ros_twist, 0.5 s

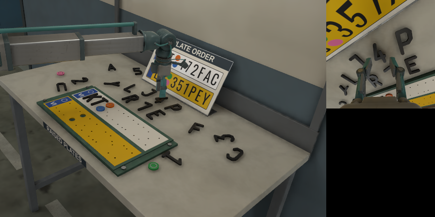R 888 -255 42, 0 0 -100, -48 -88 0, 47. Camera -6 -1157 710, 61 60 -51, 73 -68 7

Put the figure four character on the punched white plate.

twist: {linear: {x: 0.004, y: 0.000, z: -0.018}, angular: {x: 0.00, y: 0.00, z: 0.00}}
gripper: {position: 0.047}
